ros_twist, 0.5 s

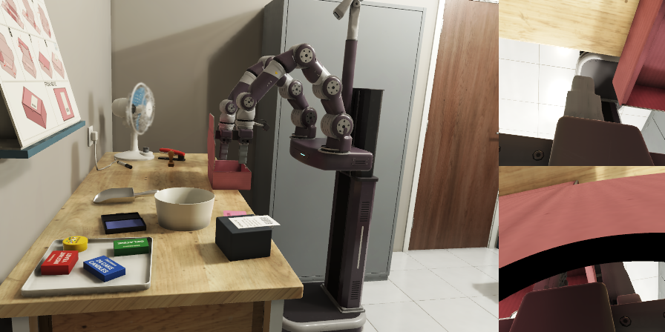R 477 -84 956, 7 -1 -100, -4 -100 0, 36. L 450 219 998, 1 0 -100, -3 -100 0, 0. Base. Camera 756 1655 1281, -22 -95 -20, -97 22 6

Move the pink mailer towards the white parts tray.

right_twist: {linear: {x: -0.001, y: 0.000, z: -0.123}, angular: {x: 0.00, y: 0.00, z: 0.00}}
right_gripper: {position: 0.036}
left_twist: {linear: {x: -0.012, y: 0.033, z: 0.021}, angular: {x: 0.00, y: 0.00, z: 0.00}}
left_gripper: {position: 0.000}
cmd_vel: {linear: {x: 0.000, y: 0.000}, angular: {z: 0.000}}
